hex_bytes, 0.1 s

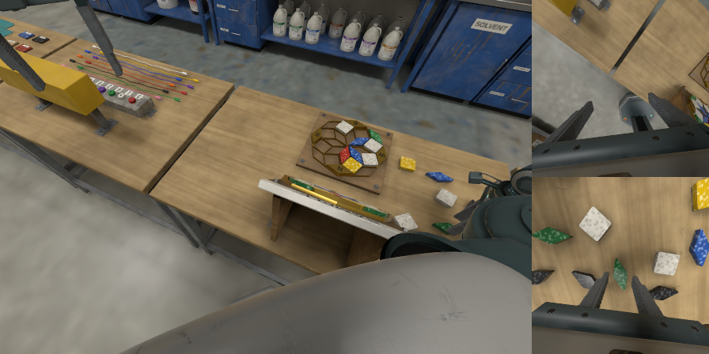R 594 679 265, 0 100 0, 68 0 74, 53. L -359 262 403, 0 100 0, 94 0 34, 128. Base. Head -20 57. Camera 731, 0 84 54, 100 0 0

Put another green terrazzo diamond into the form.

8007FB852800800800957800800800800800800000800800800800800
